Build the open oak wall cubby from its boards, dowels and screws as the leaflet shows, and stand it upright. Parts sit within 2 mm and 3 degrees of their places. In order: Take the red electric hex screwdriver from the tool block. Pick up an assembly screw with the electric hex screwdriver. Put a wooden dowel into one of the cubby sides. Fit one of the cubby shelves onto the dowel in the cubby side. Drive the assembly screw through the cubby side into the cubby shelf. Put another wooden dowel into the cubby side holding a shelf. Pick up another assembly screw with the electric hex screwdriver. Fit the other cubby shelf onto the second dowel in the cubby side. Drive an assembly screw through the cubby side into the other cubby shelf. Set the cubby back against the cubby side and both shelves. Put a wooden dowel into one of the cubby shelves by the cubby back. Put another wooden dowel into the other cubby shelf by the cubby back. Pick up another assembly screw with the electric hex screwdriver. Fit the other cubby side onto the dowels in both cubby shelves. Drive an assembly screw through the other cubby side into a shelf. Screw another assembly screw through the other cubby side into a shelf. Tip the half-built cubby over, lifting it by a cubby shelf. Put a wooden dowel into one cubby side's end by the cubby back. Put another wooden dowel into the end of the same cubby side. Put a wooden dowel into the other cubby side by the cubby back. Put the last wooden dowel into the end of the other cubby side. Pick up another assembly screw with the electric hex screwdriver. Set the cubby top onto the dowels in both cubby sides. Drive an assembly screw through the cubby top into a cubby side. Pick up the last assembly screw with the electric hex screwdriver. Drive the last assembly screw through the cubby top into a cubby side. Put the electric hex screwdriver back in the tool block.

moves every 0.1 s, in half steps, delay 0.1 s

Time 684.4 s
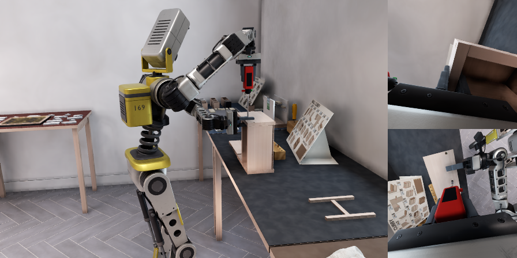C515 R558556665500600499401500489042e533513599 L564601650600499509501600499016e490595714

R502520501
R503522503
R504524501
hold
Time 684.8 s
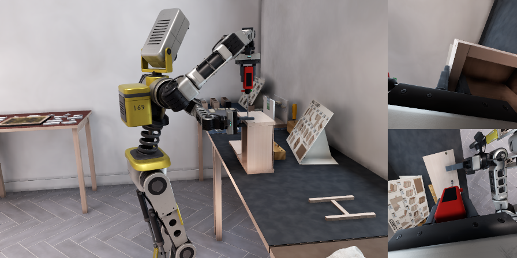C515 R558556665501600500401501488042e533513598 L564601650600499509501600499016e490595714

R503524503
hold
hold
R505522504
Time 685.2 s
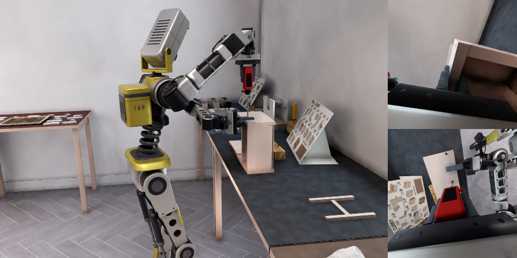C515 R558556665501600499401500488042e533513599 L564601650600499509501600499016e490595714

R505522504
R505522504
R505522504
R503522503
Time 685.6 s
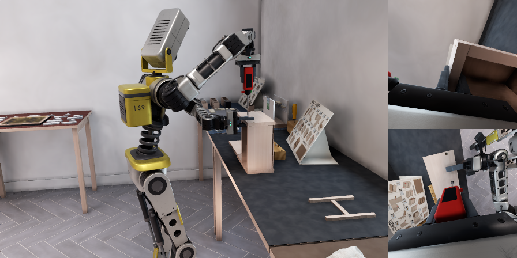C515 R558557665500600499401500488042e533513599 L564601650600499509501600499016e490595714

R503522503
R505522504
R505522504
R505522504
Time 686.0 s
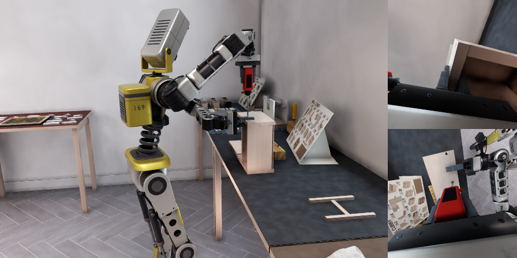C515 R558558665500600499401500487042e533513598 L564601650600499509501600499016e490595714

R505522504
R505522504
R503522503
R503522503
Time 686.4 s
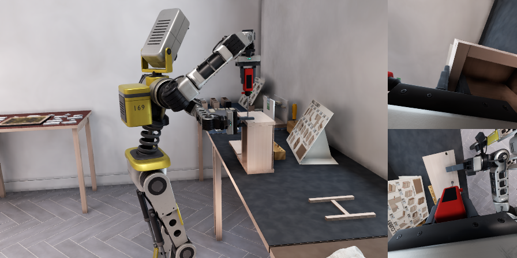C515 R558558665500600499401500487042e533513598 L564601650600499509501600499016e490595714

R505522504
R505522504
R505522504
R505524504
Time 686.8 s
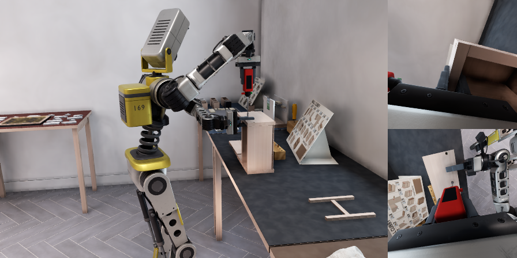C515 R558559665501600499401500487042e534513598 L564601650600499509501600499016e490595714

hold
hold
R505524504
hold
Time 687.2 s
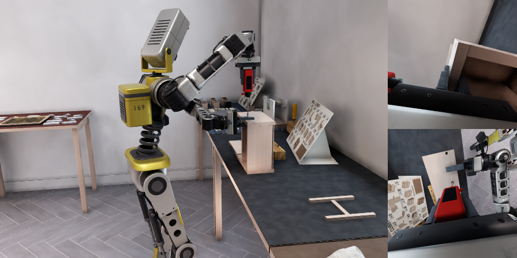C515 R558560665500600499401500486042e534514598 L564601650600499509501600499016e490595714

hold
R503524503
hold
R505524504
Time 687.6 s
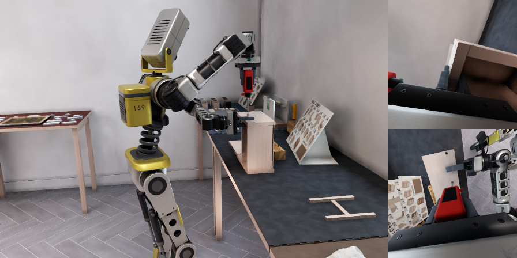C515 R558560665501600499401500486042e534514598 L564601650600499509501600499016e490595714

hold
hold
R505524504
hold
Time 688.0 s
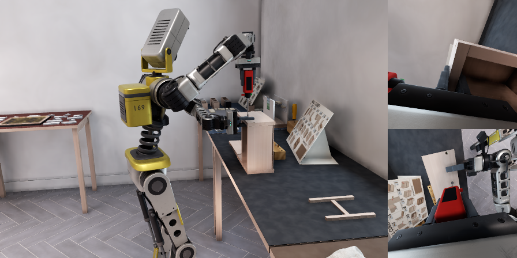C515 R558561665500600499401500486042e534514598 L564601650600499509501600499016e490595714

R503524503
R503524503
R505524504
R505524504
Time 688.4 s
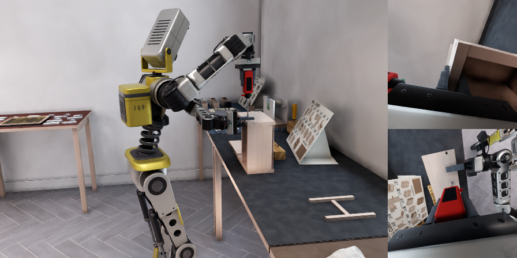C515 R557561665501600499401501486042e534514598 L564601650600499509501600499016e490595714

R505524504
R505524504
R505524504
R505524504
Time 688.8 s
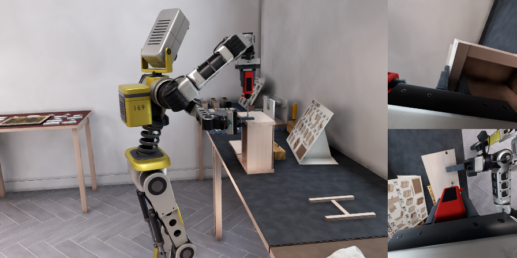C515 R558562665501600499401500485042e534514598 L563601650600499509501600499016e490595714

R505524504
R505524504
R505524504
R505524504
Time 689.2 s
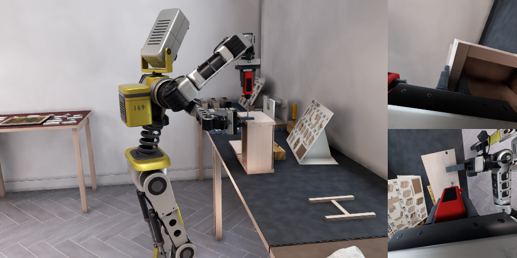C515 R558562665501600499401500485042e534514598 L563601650600499509501600499016e490595714

R505524504
R505524504
R505524504
R503524503
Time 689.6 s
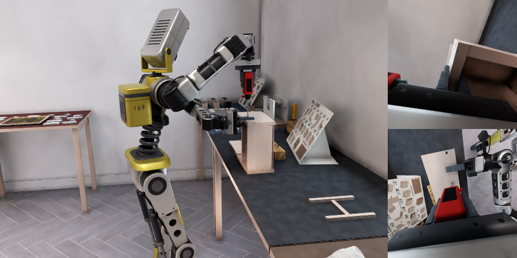C515 R558563665501600498401500485042e535515598 L563601650600499509501600499016e490595714

hold
R505524504
hold
R505524504
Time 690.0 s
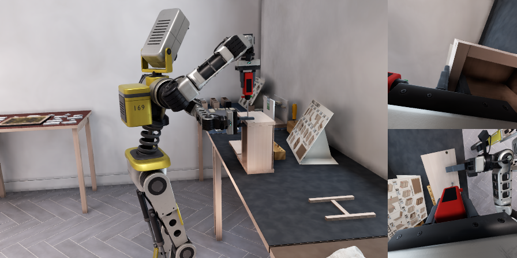C515 R558563665501600499401500485042e535515598 L563601650600499509501600499016e490595714

hold
R505524504
R505524504
R503524503
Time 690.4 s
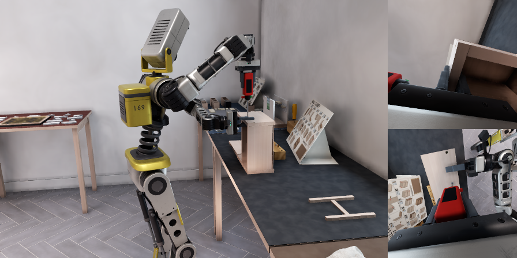C515 R558563665501600498401500484042e535515598 L563601650600499510501600499016e490595714

R504526501 L498518499
hold
hold
R505526504
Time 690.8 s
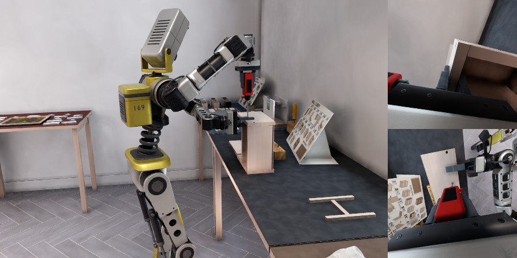C515 R557564665501600499401501484042e535515597 L563601650600500510501600499016e490595714

hold
hold
hold
L498516499496500505528
L498512499
